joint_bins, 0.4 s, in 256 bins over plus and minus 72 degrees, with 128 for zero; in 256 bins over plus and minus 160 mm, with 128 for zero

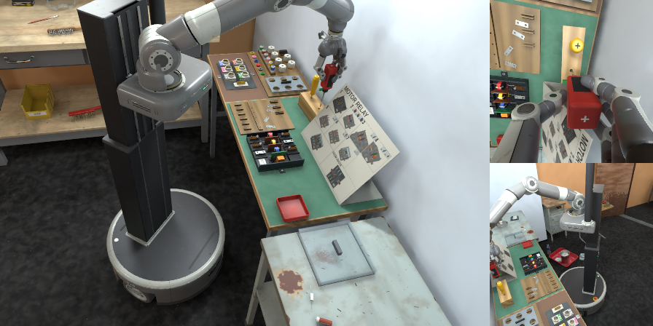R joints -40 59 30 65 -51 70 6, 472 593 257, 6 5 -100, 68 73 8, 35, tips 0 -17 179, 30 24 181, 0 42 183, -30 20 179. Torso joints 921. Base. Camera 702 -803 1081, -26 65 -72, 89 45 9

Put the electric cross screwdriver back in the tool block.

126 133 126 126 127 126 129 34 128 128 128 128 128 128 128 128 128 128 128 128 128 128 128 128
